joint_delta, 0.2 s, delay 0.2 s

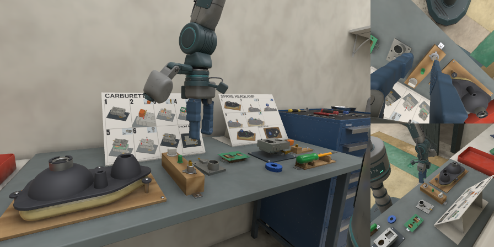R joints -26 42 114 -1 24 -2, 471 206 160, -1 0 -100, -49 87 0, 43. Torso joints 351. Base. Camera -5 393 285, 93 -31 -18, -31 -95 2

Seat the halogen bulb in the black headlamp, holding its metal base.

R469555450509490459500 B500500500
